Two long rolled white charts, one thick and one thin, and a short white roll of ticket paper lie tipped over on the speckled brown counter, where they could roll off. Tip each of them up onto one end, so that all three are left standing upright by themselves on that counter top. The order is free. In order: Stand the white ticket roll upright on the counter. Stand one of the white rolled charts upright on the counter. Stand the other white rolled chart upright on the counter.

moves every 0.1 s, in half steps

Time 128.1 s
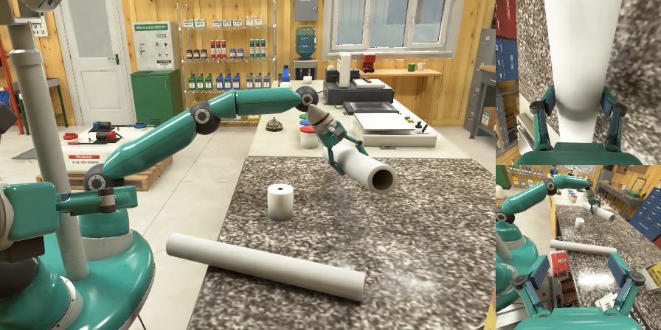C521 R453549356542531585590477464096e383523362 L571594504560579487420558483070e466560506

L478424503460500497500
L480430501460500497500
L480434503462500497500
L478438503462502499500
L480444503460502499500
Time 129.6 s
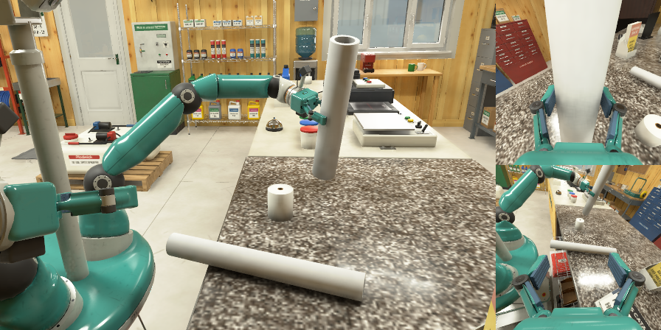C521 R453549357542531585590477464096e383523362 L556561506564521426423515438070e451550527

L478502503462500497500
L482512504466502497500
L484518504472502497500
L490524504482500500500
L494520500
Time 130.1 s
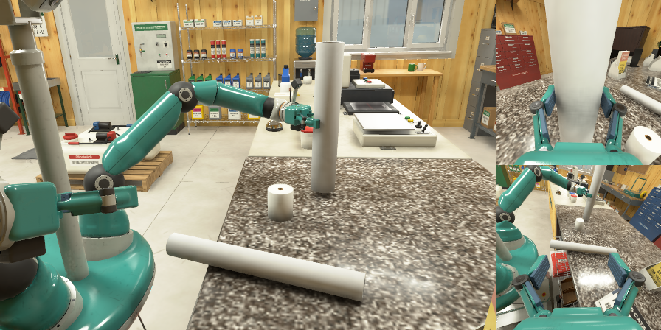C521 R453549357542531585590477464096e383523362 L552566507564500423423500436070e448549531

L498512498
hold
hold
hold
L498498500
L498502500
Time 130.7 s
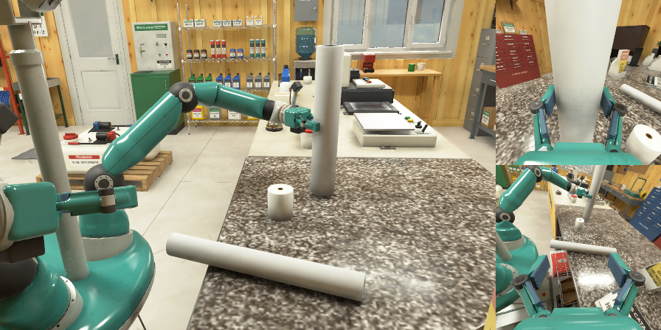C521 R453549357542531585590477464096e383523362 L552567507564501423423500436070e448550531

L498504502
L498506502
L500506500
L500506498
L498504500
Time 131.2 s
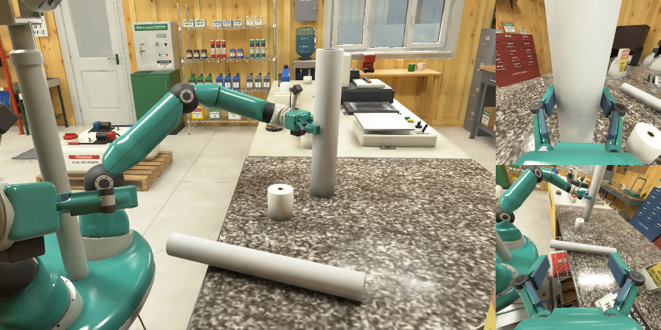C521 R453549357542531585590477464096e383523362 L552569507564500423423500436070e448550531

L498504500
L500506500
L500498500500500500500
hold
hold
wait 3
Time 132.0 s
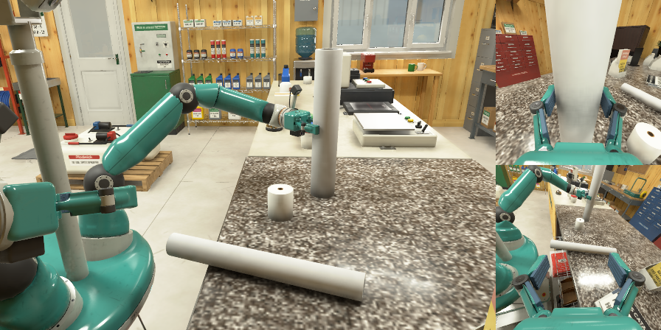C521 R453549357542531585590477464096e383523362 L552569507564500423423500436070e448550531

L500498500500500500526
L500498498
hold
hold
hold
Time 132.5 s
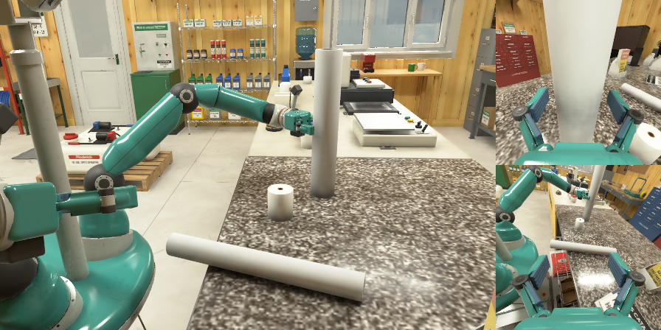C521 R453549356542531585590477464096e383523362 L552570507564500423423500436096e448551531

hold
hold
L494496506
L486494516
L473492531
L461490547
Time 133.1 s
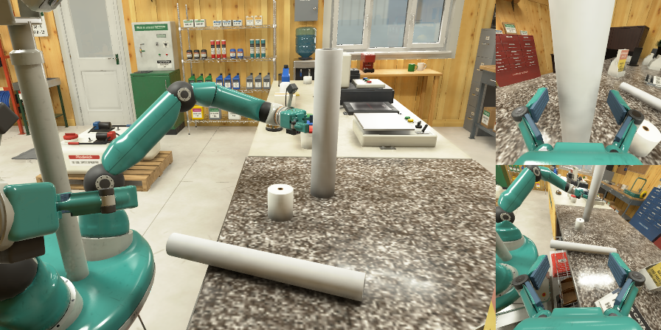C521 R453549356542531585590477464096e383523362 L548569512564500423423500436096e446549533

L450488559
L446488563
L446488563
L448486563
L450488561
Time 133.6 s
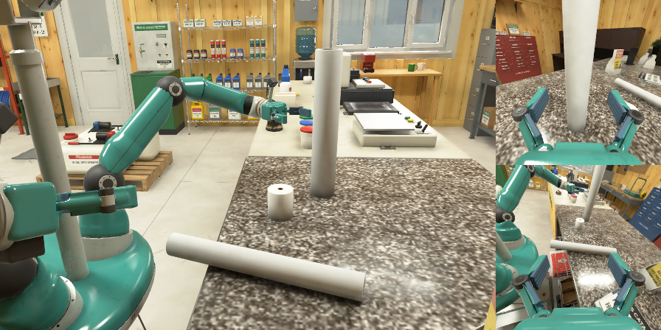C521 R453549356542531585590477464096e383523362 L534566529564500423423500436096e437546538

L452488557
L463490545
L475494529
L488496516
hold
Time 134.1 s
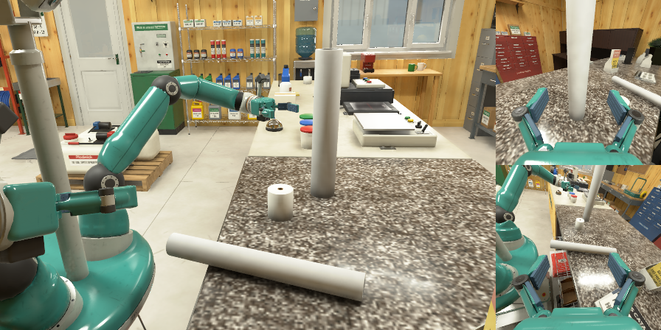C521 R453549357542531585590477464096e383523362 L527565538564500423423500436096e433546542

hold
hold
hold
R506504508496498498500
R511512520490494496500
R521524537484488494500
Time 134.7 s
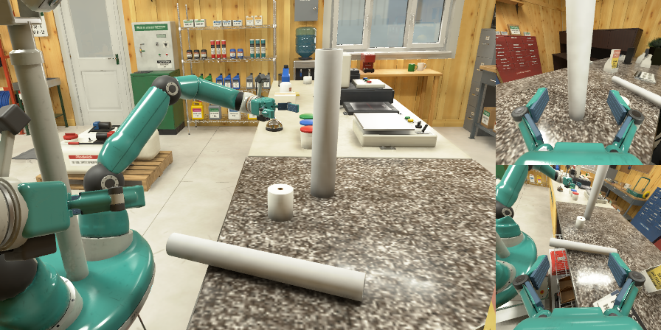C521 R455551360540534585591473468096e383523363 L527565538564500423423500436096e433546542

R531534549476484491500
R537540555472482489500
R536540557472482489500
R535540555472482489500
R533538551470482489500
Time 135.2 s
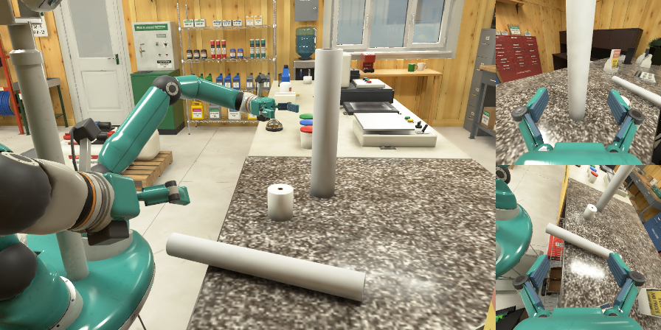C521 R464563374530552580591459492096e384523362 L527565538564500423423500436096e433546542

R533538549470482487500
R533538549470482487500
R533536547470482489500
R531534543470482489500
R529532541472482487500
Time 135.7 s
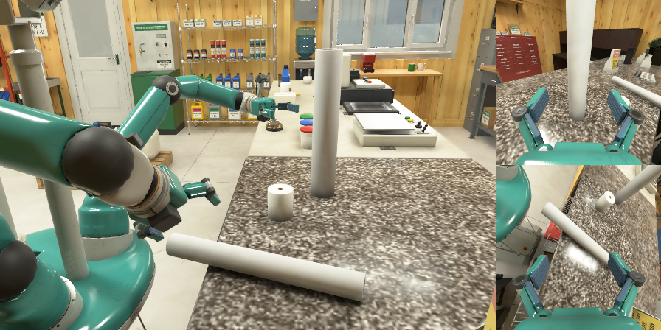C521 R473573387523570568585452521096e389523362 L527565538564500423423500436096e433546542

R529530539472482487500
R529530539470482487500
R529528537470484487500
R525528533472482489500
R525526531472482489500
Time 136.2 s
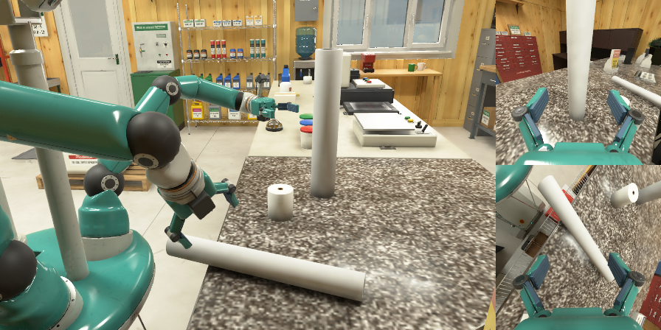C521 R481582397521584551574452548096e397523364 L527565538564500423423500436096e433546542

R525526531472482489500
R525524529472482489500
R523522527472482487500
R523520527472482487500
R521518525470482489500
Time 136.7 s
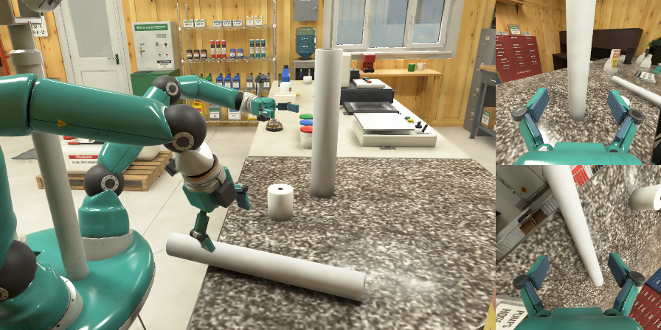C521 R488589405523592531558461572096e405523369 L527565538564500423423500436096e433546542

R521518523470482489500
R519518523472482487500
R519516521472482487500
R517512518474482489500
R516510518476484489500
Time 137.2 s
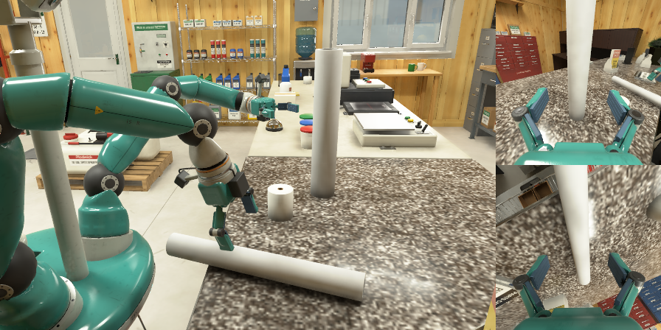C521 R494593410529595511541477588096e411524376 L527565538564500423423500436096e433546542

R510508512482490492500
R504504506490494496500
R500500502
R500498500498498500500
hold
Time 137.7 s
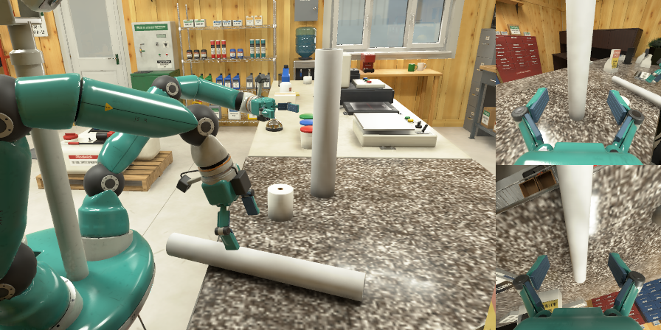C521 R495595412532595505536483592096e413524378 L527565538564500423423500436096e433546542

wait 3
R498496500
R496496500
hold
R498496500
hold
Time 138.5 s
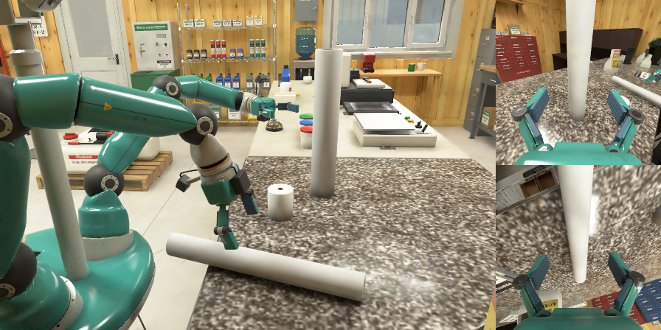C521 R495594412532595505536483592096e413524378 L527565538564500423423500436096e433546542

hold
R502510500500502500500
R508524500
R514540502
R518550502
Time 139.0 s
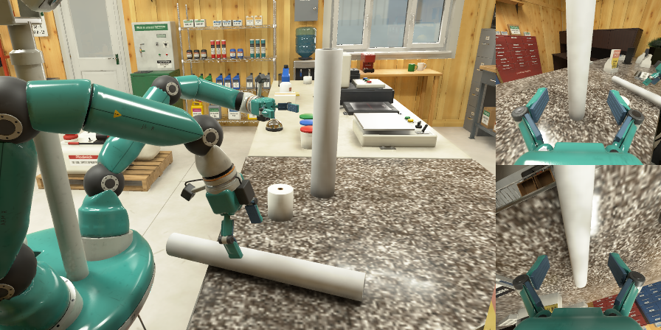C521 R497601412531595505537483591096e416525379 L527565538564500423423500436096e433546542

R518554502
R516552502
R514544502
R512534502
R506520502
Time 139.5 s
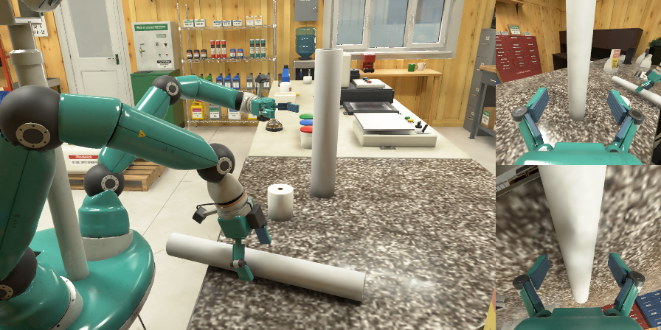C521 R501614413531595505537483591096e424528380 L527565538564500423423500436096e433546542

R502510502
R500502500
hold
R500498500500500498460
R500498500500500498460
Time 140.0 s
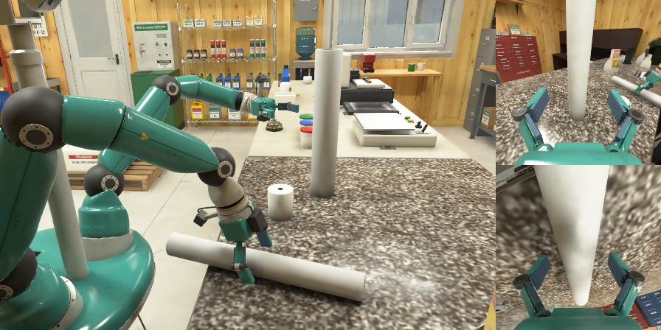C521 R502615413532595505537483591093e425529381 L527565538564500423423500436096e433546542

R500498500500500500460
R500498500500500500460
R498498500500500500460
R498498500500500500460
R498496500500500500460
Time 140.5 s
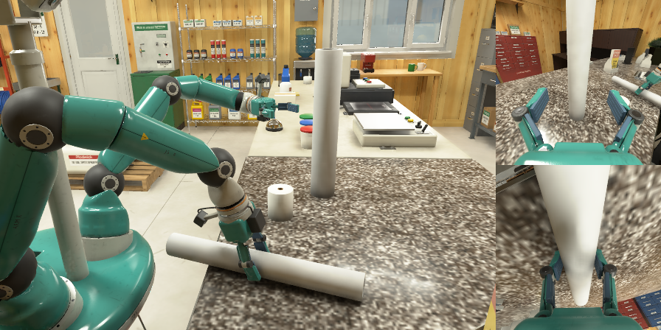C521 R502615413532595505537483591051e425529381 L527565538564500423423500436096e433546542

R500496500500500500490
R500496500500500500490
R498496500500500500490
hold
hold
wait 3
